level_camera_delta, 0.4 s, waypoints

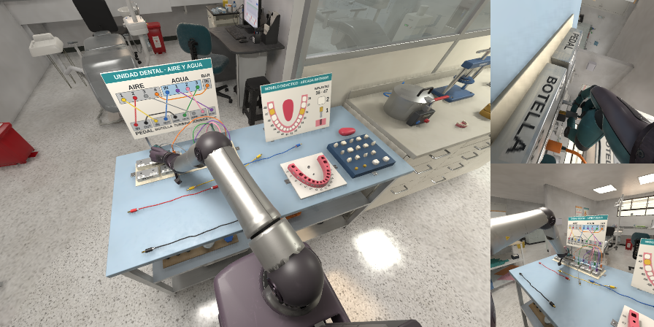R -421 726 683, -19 40 90, -98 -8 -17, 2, tips 18 34 107, 20 57 108, 7 45 62, -11 44 55, -23 42 51. Base. Camera 1605, 0 77 64, 100 0 0

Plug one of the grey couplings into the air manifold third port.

R500505500500500500498t501511494i501490494m500501499r500500500l500500500 B500500500
